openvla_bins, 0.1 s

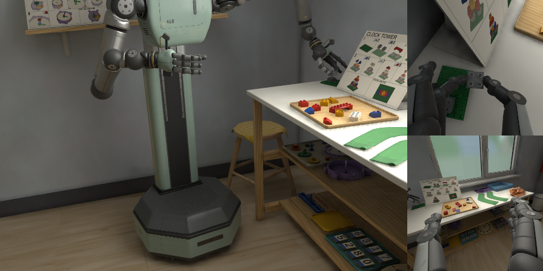R -14 -261 1428, 99 5 -11, -12 36 -92, 126, tips 0 -75 145, 23 74 147, 0 74 147, -23 74 147. L 634 -317 2006, 44 87 -24, -81 27 -52, 24, tips 0 22 144, 23 -78 145, 0 -20 145, -23 -81 144. Base. Camera 1253, -7 -94 -34

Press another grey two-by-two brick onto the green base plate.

128 128 128 128 128 128 255 128 128 128 128 128 128 128 128 128 128 128 128 138 134 135 129 134 131 20 128 128 128 128 128 128 128 128 128 128 128 128 128 128 128
